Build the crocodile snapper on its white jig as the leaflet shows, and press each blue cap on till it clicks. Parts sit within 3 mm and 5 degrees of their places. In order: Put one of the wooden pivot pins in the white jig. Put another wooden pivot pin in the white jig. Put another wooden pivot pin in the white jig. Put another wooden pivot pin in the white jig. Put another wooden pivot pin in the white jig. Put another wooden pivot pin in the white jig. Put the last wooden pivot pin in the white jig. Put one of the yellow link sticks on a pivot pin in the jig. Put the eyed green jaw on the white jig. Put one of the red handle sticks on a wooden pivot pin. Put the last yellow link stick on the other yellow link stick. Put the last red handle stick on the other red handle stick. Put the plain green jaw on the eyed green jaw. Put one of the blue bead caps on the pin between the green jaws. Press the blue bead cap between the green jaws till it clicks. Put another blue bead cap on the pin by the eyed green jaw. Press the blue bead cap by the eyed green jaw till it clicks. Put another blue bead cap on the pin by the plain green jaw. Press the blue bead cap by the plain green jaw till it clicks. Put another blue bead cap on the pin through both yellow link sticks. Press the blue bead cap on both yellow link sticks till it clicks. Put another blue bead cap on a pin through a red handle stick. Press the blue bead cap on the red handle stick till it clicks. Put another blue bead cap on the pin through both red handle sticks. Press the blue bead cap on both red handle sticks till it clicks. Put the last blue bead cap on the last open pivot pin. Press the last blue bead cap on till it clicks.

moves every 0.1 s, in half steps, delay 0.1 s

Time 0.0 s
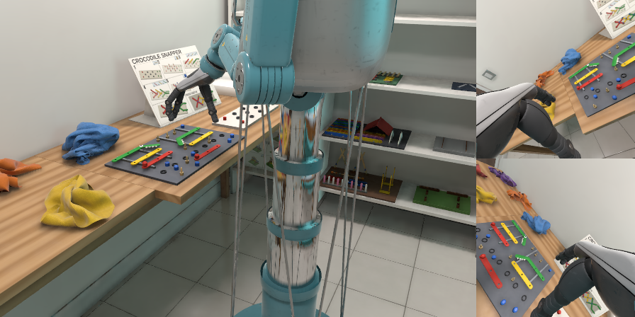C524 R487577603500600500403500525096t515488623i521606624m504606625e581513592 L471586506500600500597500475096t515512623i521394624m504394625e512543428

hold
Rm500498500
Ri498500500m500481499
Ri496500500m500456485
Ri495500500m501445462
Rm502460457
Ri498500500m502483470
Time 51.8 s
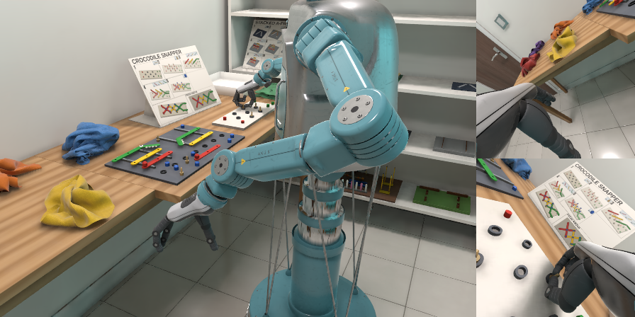C524 R504639697490599503402489518001t518534605i519554608m506544567e584571650 L473637435500600500600500494096t515512623i521394624m504394625e551555397

Rt500494501i499507500m500500501
Rt500493502i499508500m500499504
Rt500494501i499506500m500499505
Rt500499500i499503500m500500505
R500498500t500503499m500500504
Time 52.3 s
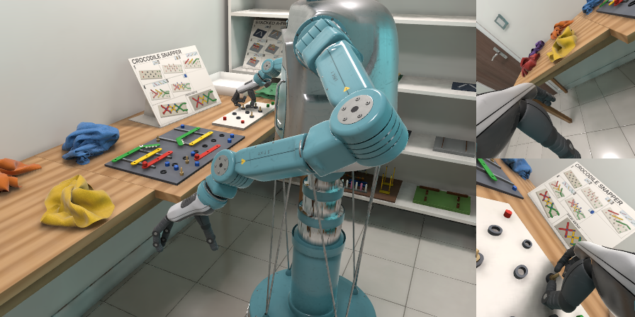C524 R504639697490599503402489518011t518526607i518563608m506543571e584571650 L473637435500600500600500494096t515512623i521394624m504394625e551555397

R500486500
R497472497
R489460486500502500500t500501500
R477454471
R459458452500502500500
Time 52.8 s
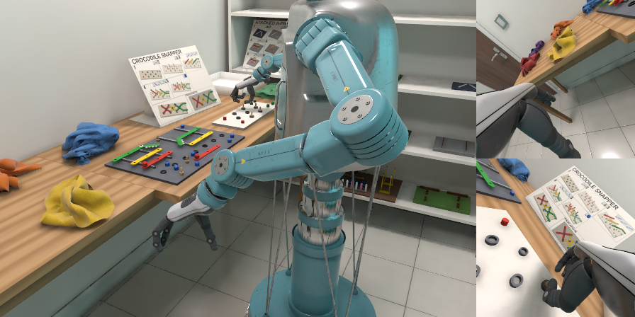C524 R501632694490599503402489519008t518530606i518564608m506543574e587567651 L473637435500600500600500494096t515512623i521394624m504394625e551555397

R446466433500504500500
R436478420499506502500
R431486416497506500500
R430494415497506500500
R431498416500506500500
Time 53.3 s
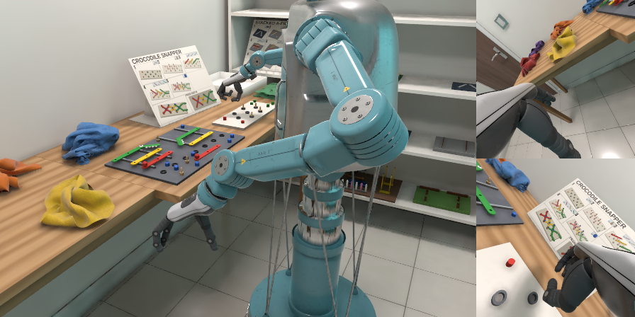C524 R485626674490599503403490523008t518530606i518564608m506543574e582566654 L473637435500600500600500494096t515512623i521394624m504394625e551555397

R433500415500508500500
R430498415499508502500
R430498415499508502500
R431500416500508500500
R433500415500508500500
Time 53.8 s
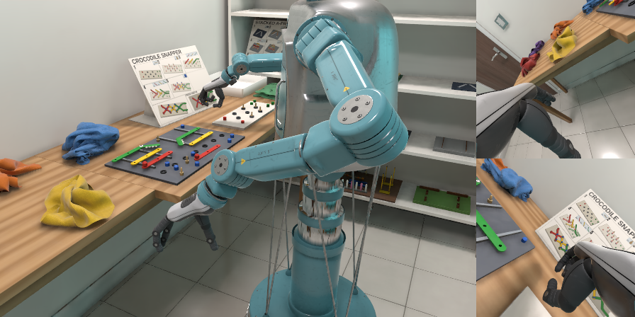C524 R467626652491599504405490530008t518530606i518564608m506543574e567578652 L473637435500600500600500494096t515512623i521394624m504394625e551555397

R433500415499506502500
R430500415499506502500
R430500415499506502500
R431498413500506500500
R433500415500506500500
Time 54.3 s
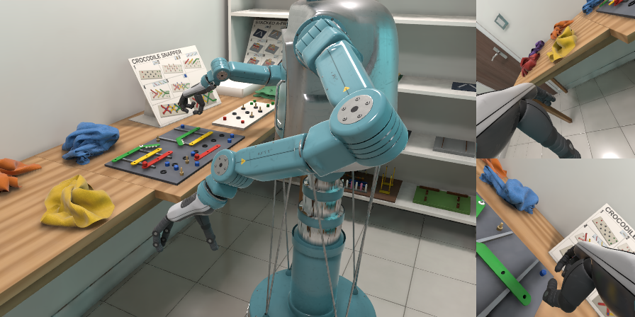C524 R449626629491599504407490536008t518530606i518564608m506543574e545592641 L473637435500600500600500494096t515512623i521394624m504394625e551555397

R431500413499506502500
R431502416499506502500
R435506419500506500500
R440512425500506500500
R449516436
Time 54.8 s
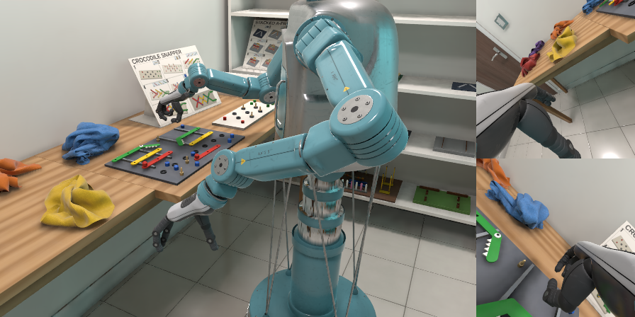C524 R432628608491599505410490542008t518530606i518564608m506543574e525599623 L473637435500600500600500494096t515512623i521394624m504394625e551555397

R459518449499502502500
R472522465
R484522479
R492514491
hold
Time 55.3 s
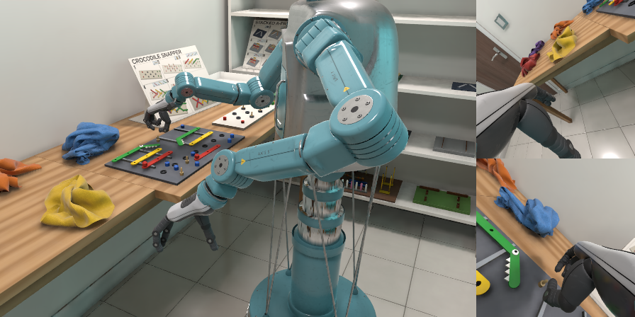C524 R425632599491599504410490542008t518530606i518564608m506543574e519600615 L473637435500600500600500494096t515512623i521394624m504394625e551555397

hold
hold
R502518501500502500500
R503534500
R501536498e506504499
R500528500e503502503
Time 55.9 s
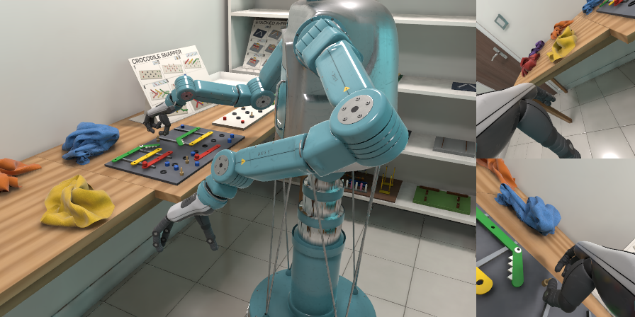C524 R425637599491599504410490543008t518530606i518564608m506543574e520600614 L473637435500600500600500494096t515512623i521394624m504394625e551555397

hold
R502506501
hold
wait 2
Rt500505500i501495500
hold
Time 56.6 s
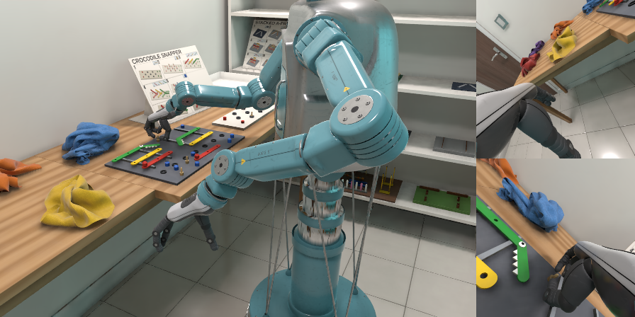C524 R425640599491599504410490543008t518530606i518563608m506543574e520601614 L473637435500600500600500494096t515512623i521394624m504394625e551555397

Ri500495500
Ri500495500
Rt500501500i500495500
Rt500502500i501495500
Rt500503500i501495500
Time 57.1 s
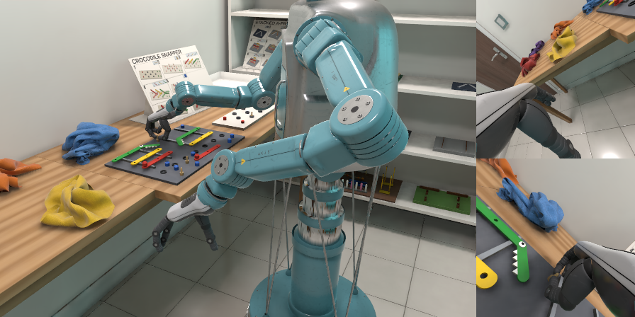C524 R425640599491599504410490543000t518535606i519555608m506543574e520601614 L473637435500600500600500494096t515512623i521394624m504394625e551555397

Rt500499500i500499500
Rt500501498i500498498m500500499
Rm500500497
R500492500t500504498i500497498
R500480500m500500497
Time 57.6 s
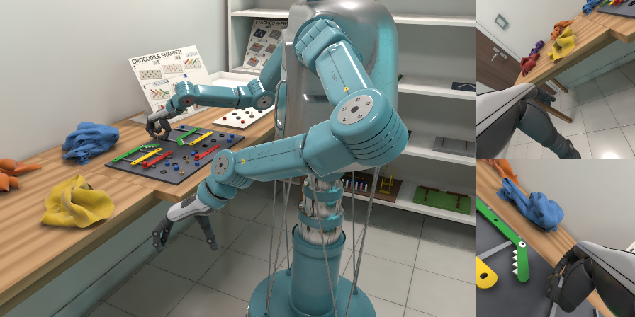C524 R425639599491599504410490543000t518536606i519553607m506543572e520600614 L473637435500600500600500494096t515512623i521394624m504394625e551555397

R505464507m500500497
R517452517500502500500m500500497
R535450536500504500500m500500497
R557458557501506498500
R571470571501508498500
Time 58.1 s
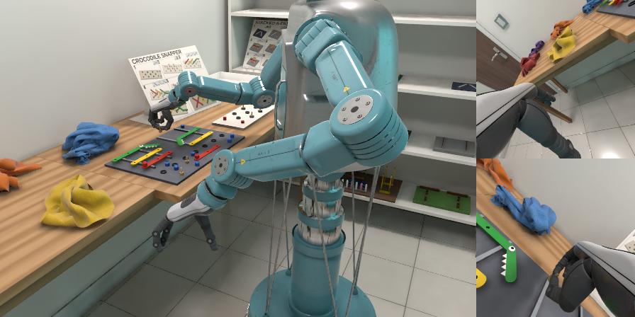C524 R429630603490599504411489544000t517536606i519553607m506544568e522600618 L473637435500600500600500494096t515512623i521394624m504394625e551555397

R578482579500508500500
R581492581500510500500e581486565
R583496582500510500500
R583500582500512497500
R583500582500512497500
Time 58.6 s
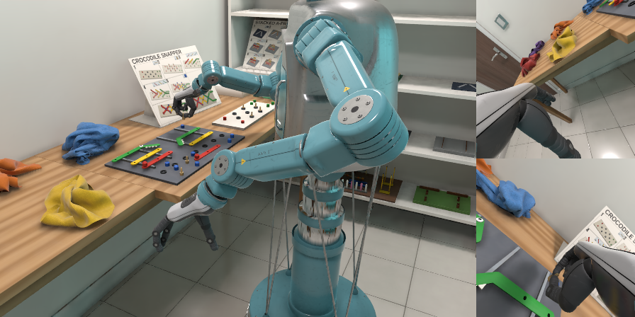C524 R451625625490599505415489552000t517536606i519553607m506544567e546596637 L473637435500600500600500494096t515512623i521394624m504394625e551555397

R581500581501512498500
R581500581500512500500
R583502582500510500500
R581502584501510498500
R580500583501512498500t501502499m500501499
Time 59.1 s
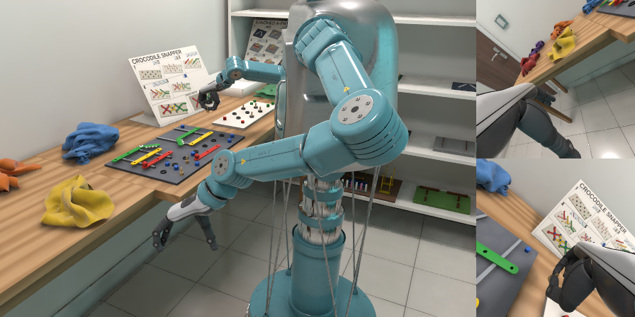C524 R473625647491599506421489560000t517536606i519553607m506544567e571586645 L473637435500600500600500494096t515512623i521394624m504394625e551555397

R581500581501512498500
R584502581500512500500
R583504582500510500500
R581510581501510498500
R575516576501510498500e552472483
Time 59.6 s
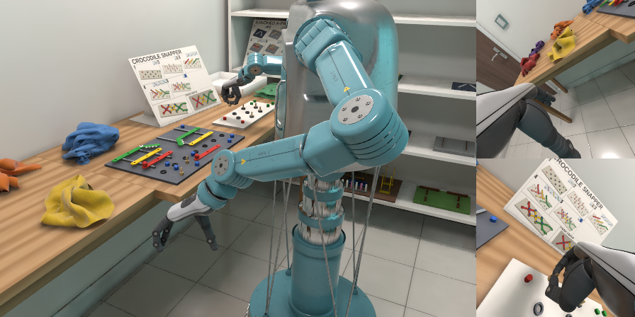C524 R492626666492599506426490567000t518536606i519553607m506545566e587579643 L473637435500600500600500494096t515512623i521394624m504394625e551555397

R565524566500508500500
R554532554500506500500
R537536537
R519536518
R506526505
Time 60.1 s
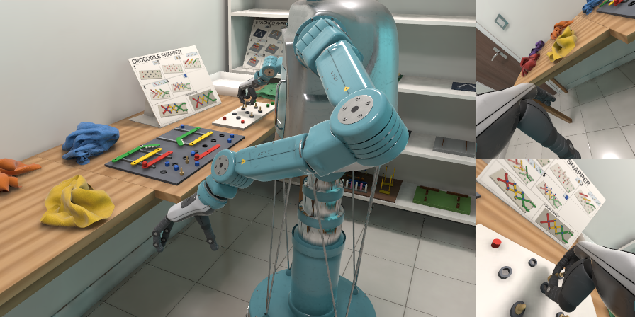C524 R508633682493600507430490571000t518536606i519553607m506545566e597575639 L473637435500600500600500494096t515512623i521394624m504394625e551555397

R502512501
hold
hold
hold
R500504500503502500500
R501510498
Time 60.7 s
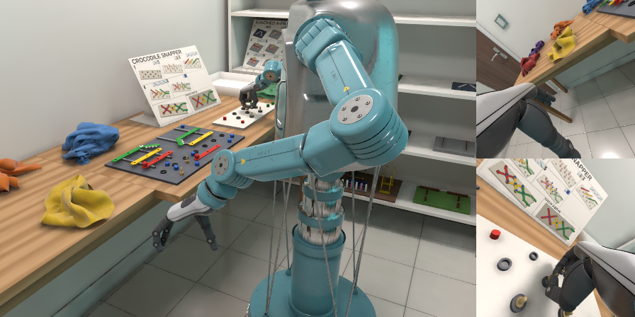C524 R509636683493599507431490571000t518536606i519553607m506545566e597576638 L473637435500600500600500494096t515512623i521394624m504394625e551555397

R501514498
R500514500
R499510502
R500508500
hold
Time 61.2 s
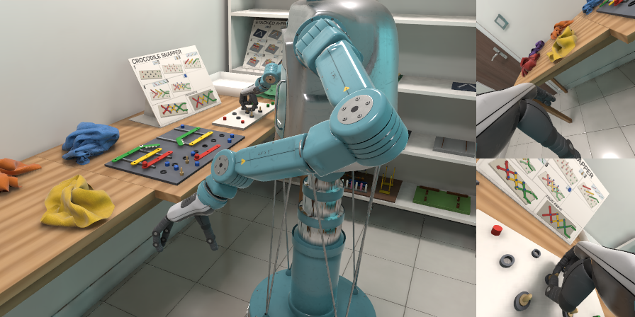C524 R509639683493599508431489572000t518536606i519553607m506545566e596578637 L473637435500600500600500494096t515512623i521394624m504394625e551555397

R500502500
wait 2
Rt500501500i500499500
Rt500501500i500499500
Rt500499500i500501500
Rt500498500i500502500
Rt500497501i500503500
Rt500496501i499503499
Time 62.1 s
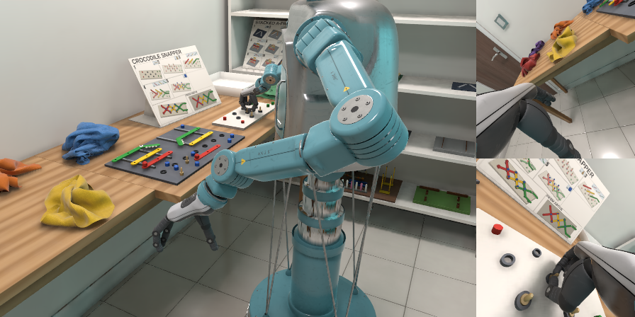C524 R509639683493599508431489572000t518535606i519555608m506545566e596578637 L473637435500600500600500494096t515512623i521394624m504394625e551555397

Rt500492502i499508500m500499503
Rt500492502m500500502
Rt500495500m500500502
Rt500501499m500500505
R500492500t500504499
